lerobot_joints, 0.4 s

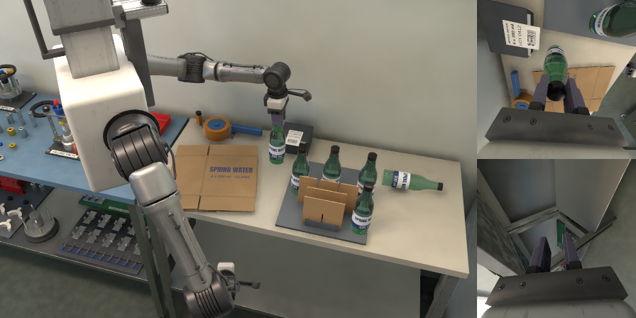R joints 12 38 -84 75 26 14 88, 254 -136 725, 34 75 -57, -23 -52 -82, 24. L joints 57 27 -61 88 59 -96 10, 571 140 1086, 5 -5 -100, -65 -76 0, 29. Torso joints 537. Base. Camera -27 -1029 2039, 27 71 -66, 93 -37 -3
{"right_j1.pos": 11.8, "right_j2.pos": 37.6, "right_j3.pos": -83.6, "right_j4.pos": 75.4, "right_j5.pos": 26.1, "right_j6.pos": 13.7, "right_j7.pos": 88.1, "right_grip.pos": 26, "left_j1.pos": 56.9, "left_j2.pos": 27.2, "left_j3.pos": -60.8, "left_j4.pos": 88.0, "left_j5.pos": 59.5, "left_j6.pos": -96.2, "left_j7.pos": 10.1, "left_grip.pos": 30, "t1.pos": 536.8, "forward.pos": 0.0, "left.pos": 0.0, "turn_left.pos": 0.0}

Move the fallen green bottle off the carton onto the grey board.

{"right_j1.pos": 11.9, "right_j2.pos": 37.5, "right_j3.pos": -83.6, "right_j4.pos": 75.3, "right_j5.pos": 26.1, "right_j6.pos": 13.8, "right_j7.pos": 88.1, "right_grip.pos": 26, "left_j1.pos": 62.9, "left_j2.pos": 13.8, "left_j3.pos": -62.1, "left_j4.pos": 66.2, "left_j5.pos": 57.4, "left_j6.pos": -92.6, "left_j7.pos": 3.6, "left_grip.pos": 0, "t1.pos": 537.0, "forward.pos": 0.0, "left.pos": 0.0, "turn_left.pos": 0.0}
